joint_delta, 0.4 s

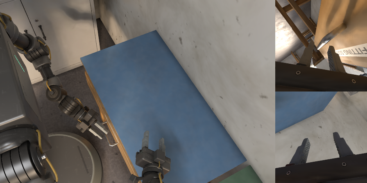R joints 4 50 8 123 -59 9 88, 462 -266 1003, 47 82 -31, -67 57 47, 55. L joints 17 24 -92 99 23 -18 -32, 323 -67 714, 48 -78 -40, 67 3 75, 33. Torso joints 752. Base. Camera 242 -523 1926, 23 43 -87, 91 -42 4

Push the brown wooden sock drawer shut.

L474593493630527479451533 B500500500
